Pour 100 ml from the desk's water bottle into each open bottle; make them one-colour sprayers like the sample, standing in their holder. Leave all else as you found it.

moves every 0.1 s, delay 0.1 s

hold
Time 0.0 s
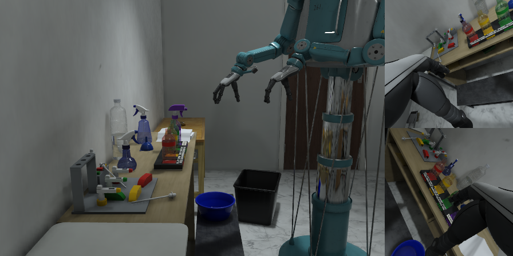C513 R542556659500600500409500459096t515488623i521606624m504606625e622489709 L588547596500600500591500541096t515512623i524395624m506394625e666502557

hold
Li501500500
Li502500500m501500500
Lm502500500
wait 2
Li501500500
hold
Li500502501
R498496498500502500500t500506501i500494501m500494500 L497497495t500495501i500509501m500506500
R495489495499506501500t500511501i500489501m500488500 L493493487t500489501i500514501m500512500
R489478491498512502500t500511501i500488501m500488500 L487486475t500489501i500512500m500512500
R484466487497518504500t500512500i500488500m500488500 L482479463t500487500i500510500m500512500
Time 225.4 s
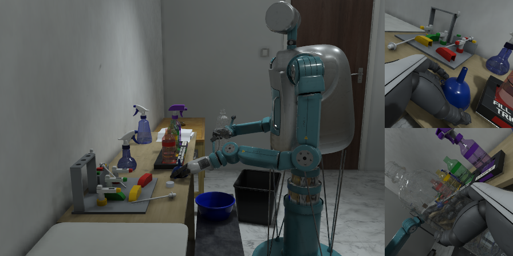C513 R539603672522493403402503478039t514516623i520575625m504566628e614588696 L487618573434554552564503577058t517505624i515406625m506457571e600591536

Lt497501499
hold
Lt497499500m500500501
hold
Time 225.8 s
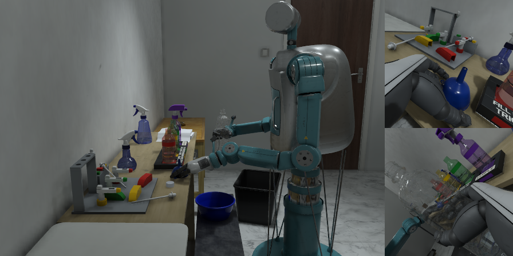C513 R539603672522493403402503478039t514516623i520575625m504566628e614588696 L487618574434554552563503577059t516505624i515406626m506456574e600591536

L501500499t496498500
L505496496t496497500
L510491492t496497500
L516484486t499497501
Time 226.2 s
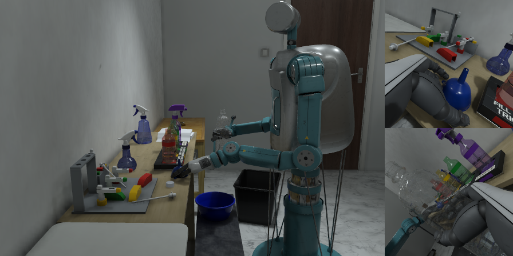C513 R539603672522493403402503478039t514516623i520575625m504566628e614588696 L489616572434554552563503577057t513503624i515406626m506456574e602591534

L520479482t502498501
L519481484
L514486489t502499500
L507492494
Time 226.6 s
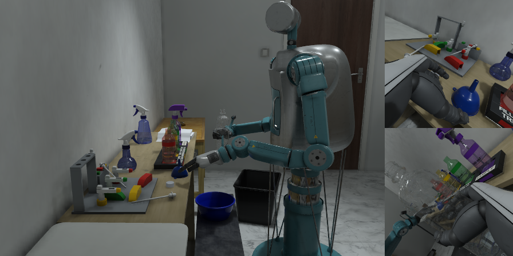C513 R539603672522493403402503478039t514516623i520575625m504566628e614588696 L497609566434554552564503577055t514501625i515406626m506456574e609589526

hold
hold
hold
hold
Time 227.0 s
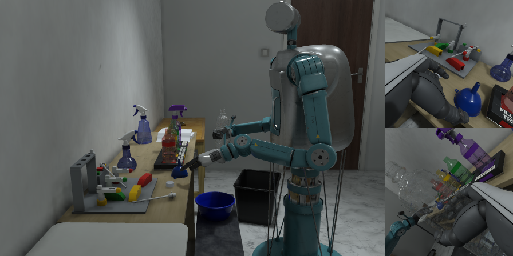C513 R539603672522493403402503478039t514516623i520575625m504566628e614588696 L497608565434554552564503577054t515500625i515406626m506456574e609588526

hold
Lt500501500i501498500m500500503
Lt500505500i503495500m499497520
Lt501509499i506491499m499475542
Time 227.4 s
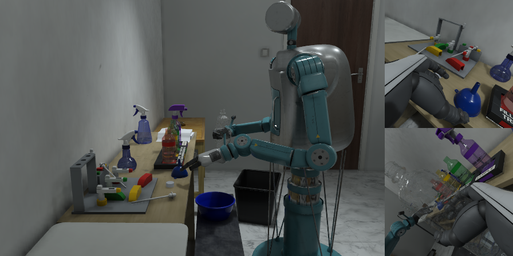C513 R539603672522493403402503478039t514516623i520575625m504566628e614588696 L497608565434554552564503577057t515502625i516403626m506457580e609588526

Lt501510499i507491499m500451546
Lm501442530
Lt500504499m501463509
Lm501480500
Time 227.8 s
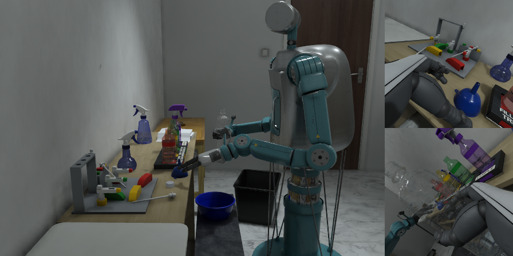C513 R539603672522493403402503478039t514516623i520575625m504566628e614588696 L497608565434554552564503577096t515511623i523394624m506401626e609588526

hold
hold
L502500500497499500500t500493502i501502501m500502500e500500499
L505499500493497499500t500487501i500507501m500509499
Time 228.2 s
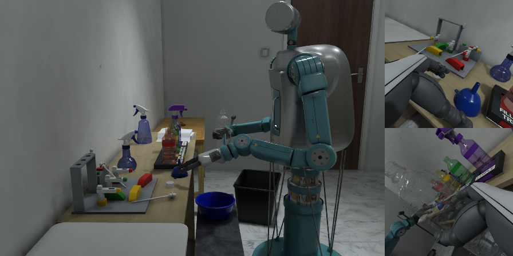C513 R539603672522493403402503478039t514516623i520575625m504566628e614588696 L497608565434555551563504577096t515511623i524395624m506394626e609588526

L507498499488495496500t500484501i500512501m500511500
L509498498484494493500i500510500m500512500
L508497496479493489500t500490500m500512501
L504497494476492484500t500488500i500507499m500512500
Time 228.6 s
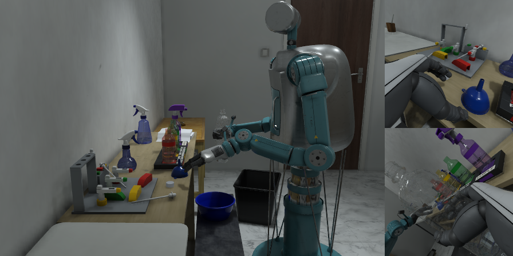C513 R539603672522493403402503478039t514516623i520575625m504566628e615588696 L501608564437570532558516580071t515495624i524408626m506409626e607590531

Rt501524496 L493496488476493479500t500493500i500510500m500512500
L482497482479496474500t500495500i500511500m500506500
L470498476484500471500t500497500i500510500m500505500e436493509
L462497473488503471500i500505500m500504500e432486503
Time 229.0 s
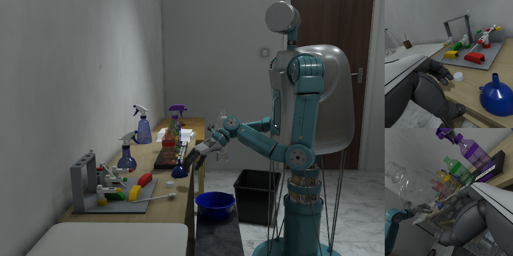C513 R539603672522493403402503478039t514516623i520575625m504566628e615588696 L495608556465594505559518578052t515486625i523420626m506419626e587591537

L461497474492506474500t500502500i501500500m500501500e439481499
L466498478496507479500t500497499i500502499m500503499e450480498
L475498484499505486500t500499500i500501500m500501500
L484499489500503491500t500497500i500502500m500502500
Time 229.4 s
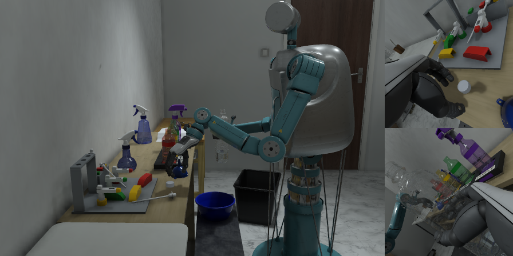C513 R539603672522493403402503478039t514516623i520575625m503566628e614588696 L483607546496600500569503572047t515484624i524422625m506423625e566583536

L492499495500502496500t500494500i500504500m500503500
Lt500499500i500501500m500499500
Li500499500m500499500
hold
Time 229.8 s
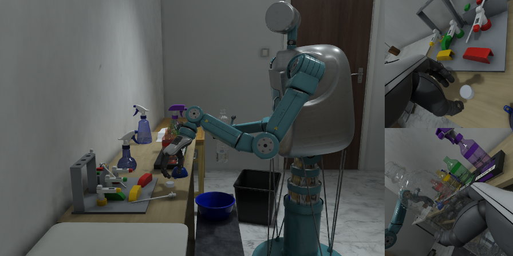C513 R539603672522493403402503478039t514516623i520575625m504566628e614588696 L481607544500600500570500571043t515482624i524424625m506423625e564581536

Lt500502500
L498504501
L495512502
L492517503
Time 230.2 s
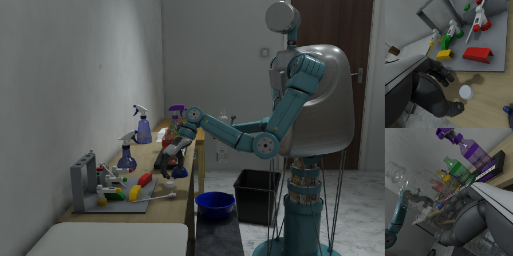C513 R539603672522493403402503478039t514516623i520575625m503566628e614588696 L480609545499600500570500571046t515484624i524423625m506423625e563582537

L493519503
L495517503
L498515502
L499510500
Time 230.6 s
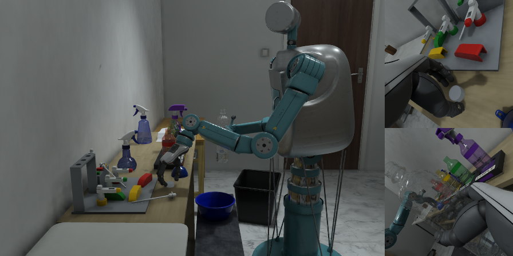C513 R539603672522493403402503478039t514516623i520575625m503566628e614588696 L478616546500600500570500571046t515484624i524423625m506423625e563582538

hold
L500501500
Lt500497500i500503500m500503500
Lt500495500i500505500m500505500
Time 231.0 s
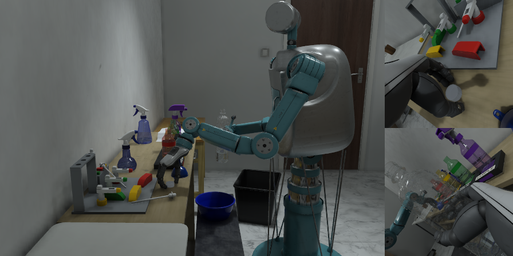C513 R539603672522493403402503478039t514516623i520575625m503566628e614588696 L477617546499600500570500571045t515483624i524423625m506423625e564582538

hold
Lt500496500i500505500m500505500
Lt500496500i500505500m500505500
Lt500496500i500505500m500505500
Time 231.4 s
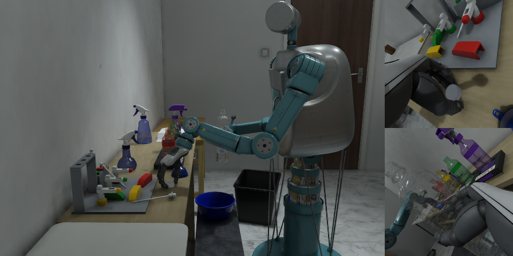C513 R539603672522493403402503478039t514516623i520575625m503566628e614588696 L478617546499600500570500571035t515480624i524430625m506430625e564582539

Lt500495500i500505500m500505500
Lt500495500i500505500m500505500
Lt500495500i500505500m500505500
Lt500499500i500505500m500505500
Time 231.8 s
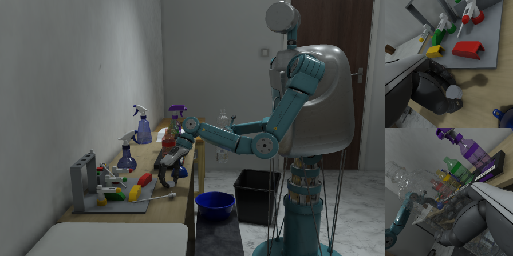C513 R539603672522493403402503478039t514516623i520575625m503566628e614588696 L478617546500600500570500571027t515477625i524435626m506435626e564582539

Lt500495499i500502499m500501499
Lt500488497i499504498m500504498
Lt501480495i499506498m500506497
Lt501480495i498508498m500508497
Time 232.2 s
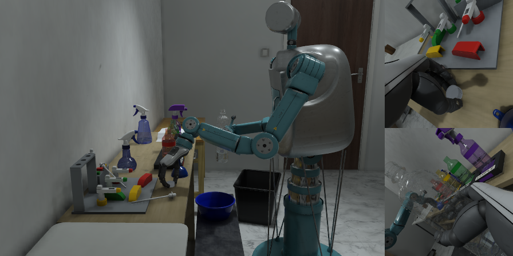C513 R539603672522493403402503478039t514516623i520575625m503566628e614588696 L478617546500600500570500571024t515475624i524436625m506436625e564582538

Li499509498m500509497
hold
hold
Li498509497m499509496
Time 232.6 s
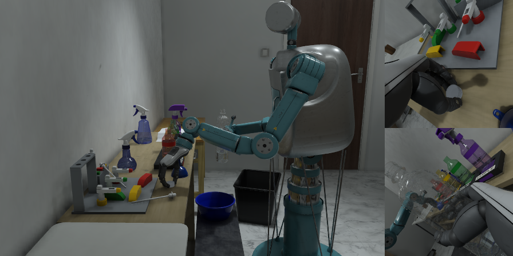C513 R539603672522493403402503478039t514516623i520575625m503566628e614588696 L478617546499600500570500571023t515475624i525436625m507436625e564582538

hold
hold
R496499492501502500500 L500491500
R493498482501504500500 L501479500500501500500
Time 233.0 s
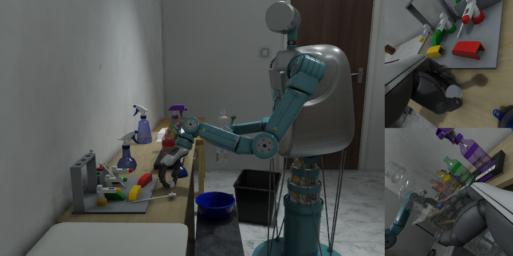C513 R538603671520493402402503479039t514516623i520575625m503566628e615588696 L478616546500600500570500571023t515475624i524437625m506437625e563582538

R491497474500505500500 L502467503503503502500
R490497470500505500500 L504460507507505505500
R489497469500506500500 L508455512512510508500e506502489
R488496469500506500500e508502488 L512452517516514510500e510503487
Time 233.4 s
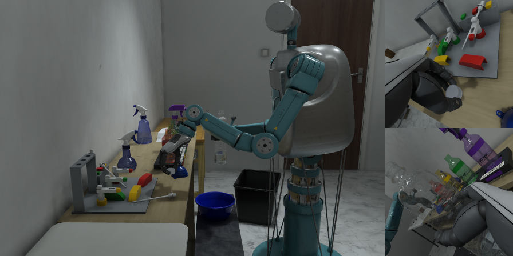C513 R534602659513493401401503487039t514516623i520575625m503566628e618590688 L479600549493599510576499565023t515475624i524437625m506437625e564582536

R488496469500506500500e508500493 L515449521518517509500
R489497469501506500500e508499497 L515446525517519507500
R489497469501507500500e507499498 L515446527514519504500
R488496469500507500500e505500497 L515447529511519501500
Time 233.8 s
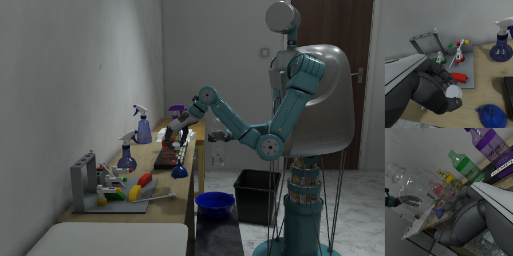C513 R529600645504494400400503495039t514516623i520575625m503566628e621590686 L485578560488593535590496543023t515475624i524437625m506437625e564581534

R489497469500506500500e502501496 L516448533506517497500
R489497469500506500500e500500499 L517451536501514495500e459470502
R490497473501506500500e499500500 L516458538495509494500e454451474
R492497477501505500500e498501497 L516469535490502493500e453430456
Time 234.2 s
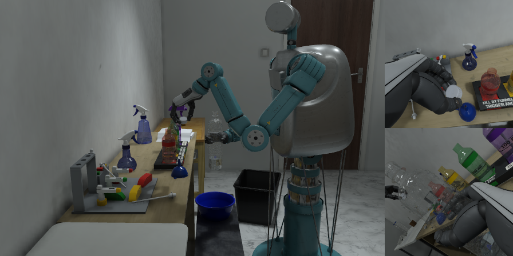C513 R525599633496493400400503504039t514516623i520575625m503566628e621590685 L492558575500592538597491524023t515475624i524437625m506437625e548568532

R492497478500504500500e497501496 L516477531488497492500e455417463
R492498479500504500500e496501498 L515485529488490493500e462413482
R493498480501504500500e495501500 L514490528488485494500e468413501
R492498479501505500500e494501499 L514494527487482496500e475415519
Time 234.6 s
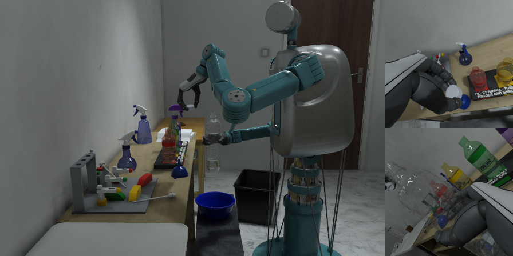C513 R522598624490494401401503510039t514516623i520575625m503566628e620591683 L498551588506598521592487536023t515475624i524437625m506437625e532534523

R491497475500505500500e492502495 L514496528487477498500e482418537
R490497471500506500500e490502492 L513498527487473500500e491427550
R489497469501506500500e490503486 L511499523489474502500e498444550
R489497470501506500500e491503481 L509500517492479503500e503463542
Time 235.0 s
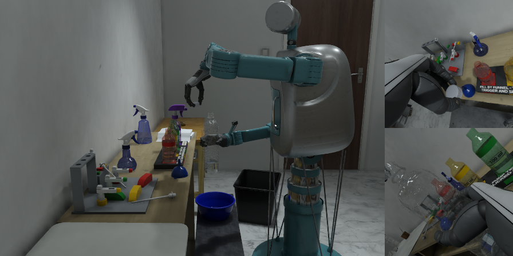C513 R517597612482494402402503518039t514516623i520575625m503566628e616592679 L503550598503600504574495568023t515475624i524437625m506437625e527504541

R490497473500505500500e493503481 L506501511496485502500e503478528
R492498479500504500500e494502484 L504500507498491502500e503488517
R496499489e497501492 Le501495508
R499500496501501500500e499500499
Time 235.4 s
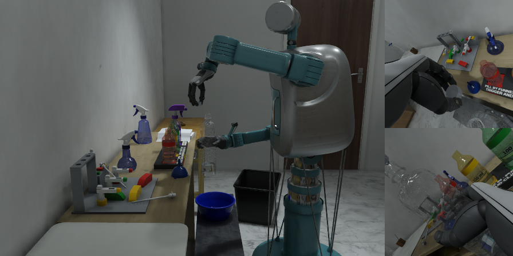C513 R514596603477493403403503523039t514516623i520575625m503566628e614593672 L505550601499600500562501578023t515475624i524437625m506437625e528498550

hold
hold
hold
B500502504
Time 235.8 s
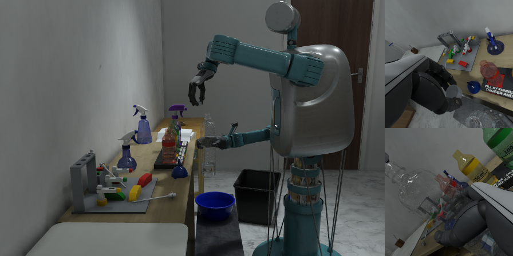C513 R514596603476494403403502524039t514516623i520575625m503566628e614593672 L505550601499600500563501578023t515475624i524437625m506437625e528498550

B502507515
B503514530
B504522544
B504528555
